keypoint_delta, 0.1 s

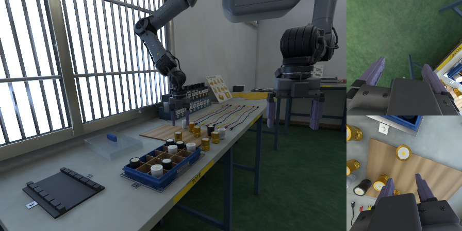R 21 248 871, 0 100 -1, -100 0 10, 54. L 313 162 496, 0 100 0, -96 0 27, 94. Base. Camera 332, -1 24 97, 100 6 0

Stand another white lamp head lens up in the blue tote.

R510500551500500500500500500 L500500500 B500500500
